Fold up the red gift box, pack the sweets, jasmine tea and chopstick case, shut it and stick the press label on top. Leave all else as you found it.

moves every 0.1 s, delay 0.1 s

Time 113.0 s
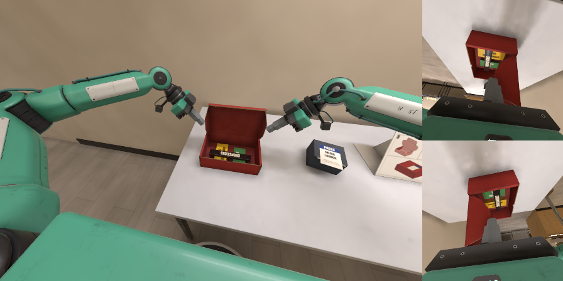C546 R558591350436576511483500402000e649547271 L491590363564576489517500599000e377554322

R524501509504500499531e504500493 L480501518504500499532
R516502515503500499500 L490502520
R509502519501500499540 L498502521502500500540
R504501521500500500522 L504501521501500500525
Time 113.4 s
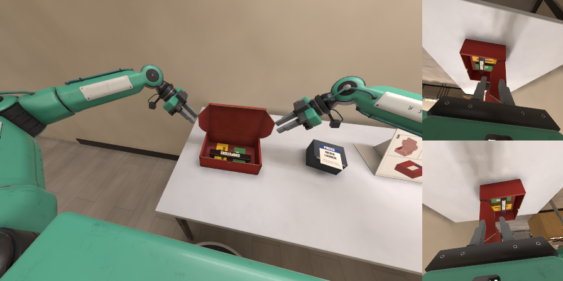C546 R567592357437577514483504402051e650548269 L485591372564576492517496598048e375555320

R502499519 L505499518
R500499510 L504498510
hold
hold
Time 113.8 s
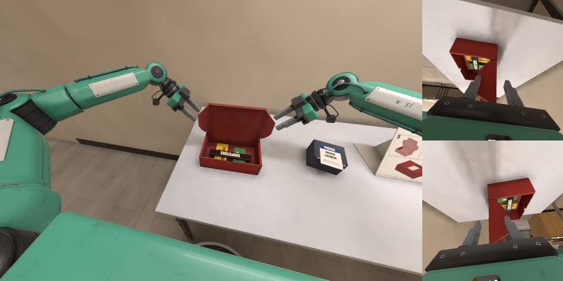C546 R567592362437576514483504402054e648548272 L486591377564576492517496598054e378555322

R500498499
R498499501500500500507 L502500500499500501507
R489499506497500500500 L513500502497500501500
R478498511495500500509 L525499503495501501500
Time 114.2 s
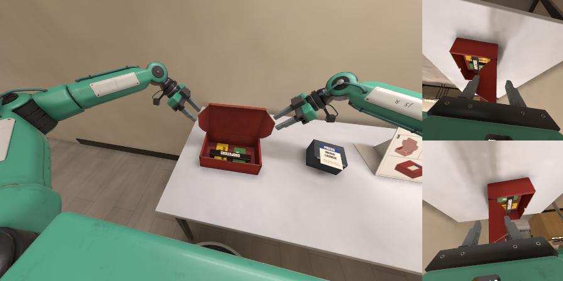C546 R566592363437577513483503402054e646548274 L488591377564577491517498598061e380555324

R473498509496501501500 L529499499496501501500
R472499503498501501506 L527499493e518496512
R473499500500500500500 L525498491e516495510
R475498502501500500486 L524497493500499500485
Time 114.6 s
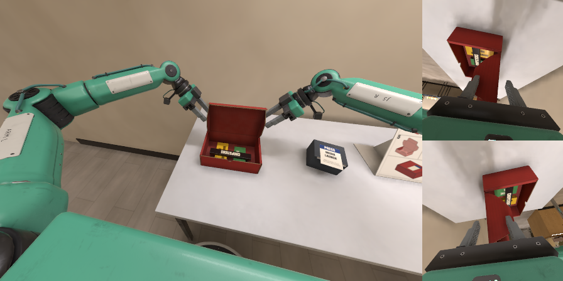C546 R555592365437577510482499402060e641547281 L499591376563577487518501598061e388554329

R482499504 L519500498
R488500506500500500484 L513500501500500500470
R494499506 L508500502
R496499504500500500490 L505499503500500499485
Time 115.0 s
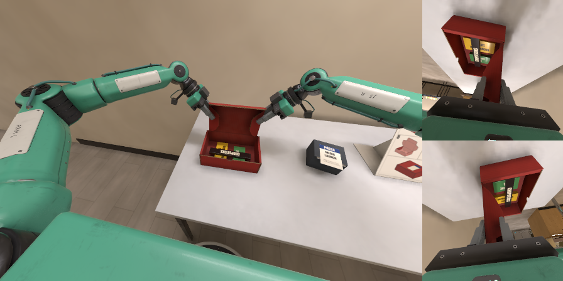C546 R549592368437577510483499402031e637547285 L506591376562577487518502598030e392553332

R499499503500500500484 L503499503
R500499503500500500490 L502499502500500500491
R500499502501500500492
R500499500
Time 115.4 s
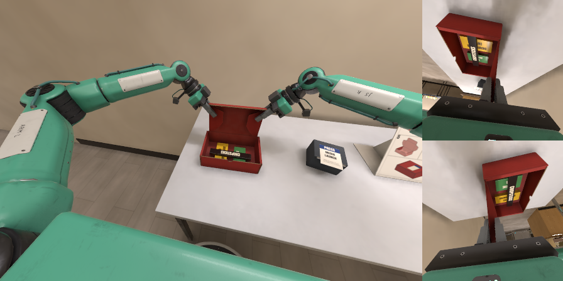C546 R549592369437577510483499402007e636547286 L506591377563577487518502598007e394554333

L500499499
R500499499500501500500
hold
R500499499500501500509 L500499499500499500509
R500499497 L499499497
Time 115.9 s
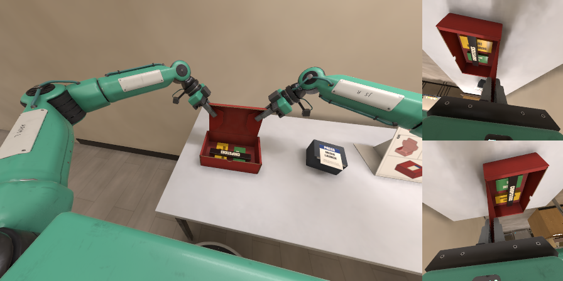C546 R549592369437577510482499402007e636547286 L506591377563577487518502598008e394554333

R500499494500500500524 L497499495500500500516
R503499492 L495499494
R507499490501500500517e506498493 L491499493500500500516
R515499489 L483499494
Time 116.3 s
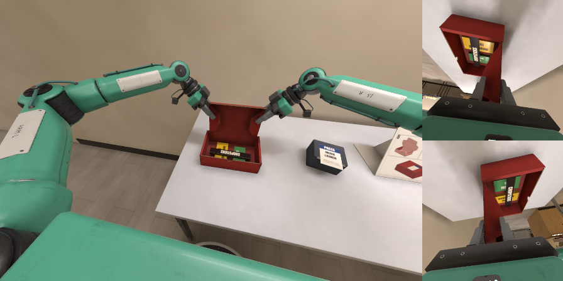C546 R550592367437577510483499402042e638547284 L505591376563577487518502598042e391554331

R521499488500500500504 L475499496501500500505
R528500491 L471499501
R530498494501499499472 L470499506501501500472
R526491489506492495500 L475497507506508499500e490500493
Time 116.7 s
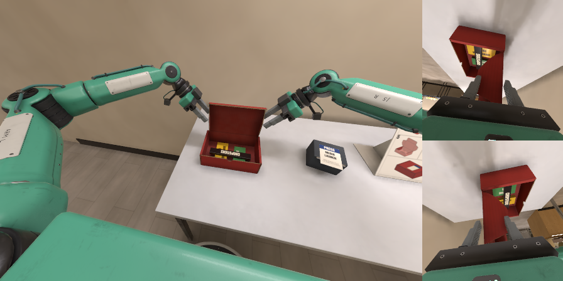C546 R558592364437577511482499402054e643547279 L496591375563577488518501598054e385555328

R519483482511484490460 L481496505513515499461
R513476479513478487480 L488494506518521499500
R509473481514476486494e499481496 L492495510519523499495
R503471488512474485500 L501496519520524499500
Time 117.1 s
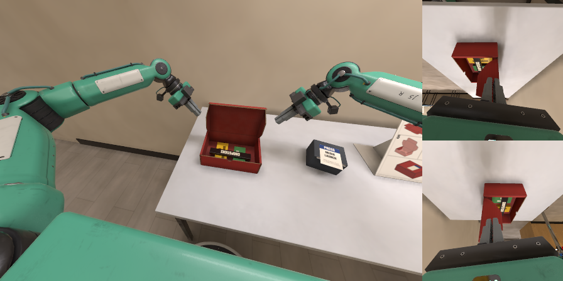C546 R566586358444582509502513401003e646544273 L488590378562578488536486592004e381555325

R498469495511473485500 L509497524520525499500
R493467500510473485500 L516497523518527498500
R492468501510473484500 L521498517516528496500
R488473501511474483500 L526497508514528494500e532505518
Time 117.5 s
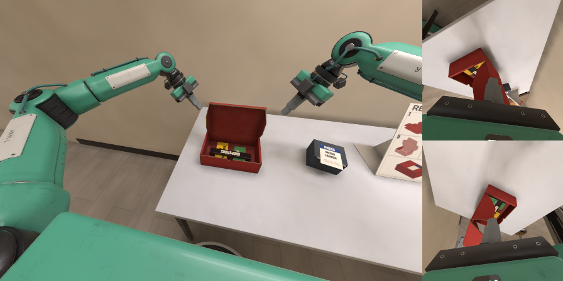C546 R566573355460591506542524413000e642535276 L490589387559580488565463567000e389556331

R483479502513476483500 L528498499512529494500e532505516
R479488504514479483500 L529498494511529493500e533506515
R476495505515482483500 L531500493510530493500e536509514
R475499506516483483500 L533499492510530493500e538507513
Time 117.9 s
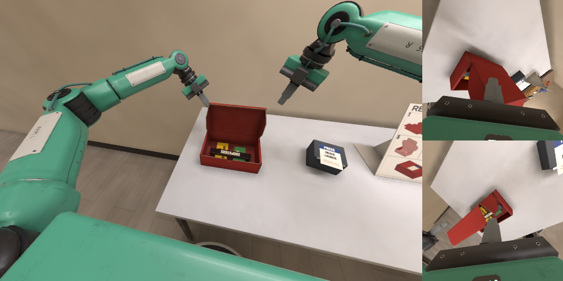C546 R559565357483598514578521441000e631524284 L503588388558577476581446522000e405560338

R474500505516483484500e479483511 L536499489509528493500e542506513
R474499505516484484500 L542498484506520495500e540502511
R472498505516484484500 L544499481504511497500
R466501506515485485500 L529499486502504499500
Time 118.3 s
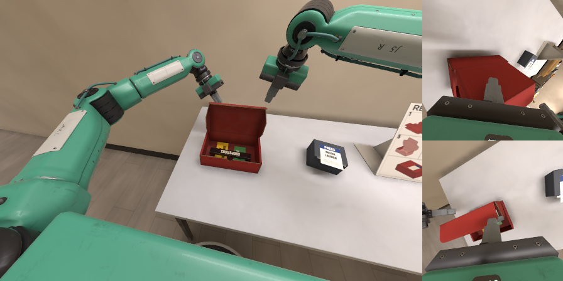C546 R548564360501594534593511465000e622517288 L519588383554576464578439488000e420561343

R459502507514486486500 L511499494
R452504506509491491500
R451506504
R468504502
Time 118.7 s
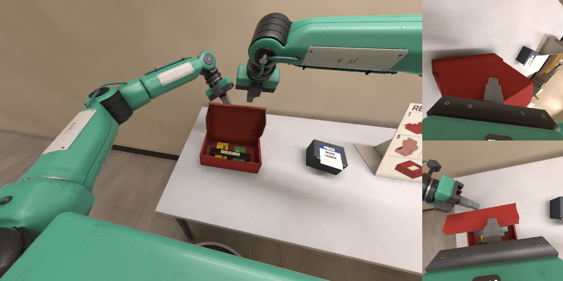C546 R533565363509587549598500482000e612514294 L525588381554576464578439486000e422561343

L500499499
R501499499
hold
hold
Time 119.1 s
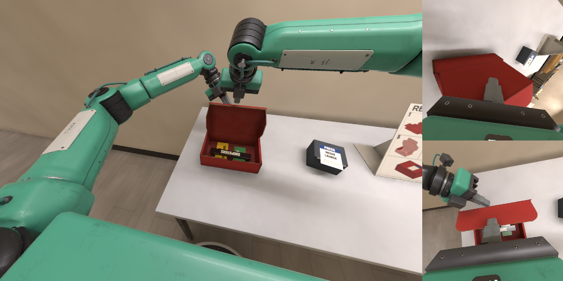C546 R525567363509587549598500482000e605513298 L524588381554576464578439486000e422561343

hold
R502506496 L499499495
R503513492 L498498490500501500500
R502520486 L497499489
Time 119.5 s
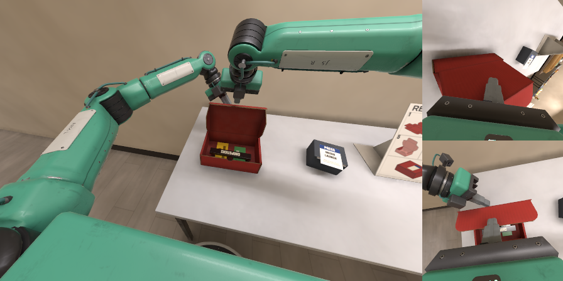C546 R526569363509587549598500482000e606515298 L524588380554576464578439486000e421561343

R498524482 L498501490501500500500
R496530477e501507503 L498508488
R496533474 L498515485501499500500
R496532474 L497522484502499504500
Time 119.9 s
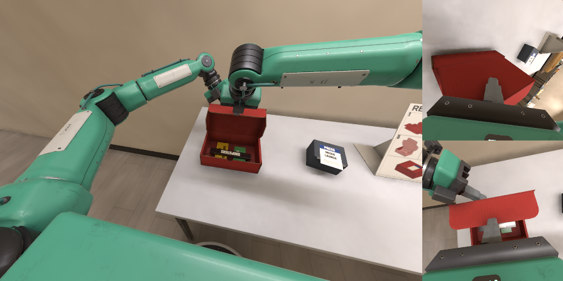C546 R525579355509587549598500482000e607517299 L523590375554577465578439485000e417563342

R496531476 L497525486503499509500
R496529477500500500500 L499526490504499512500e507496502
R497528478 L500527494504499513500e511493503
R497529481 L500527498504500513500
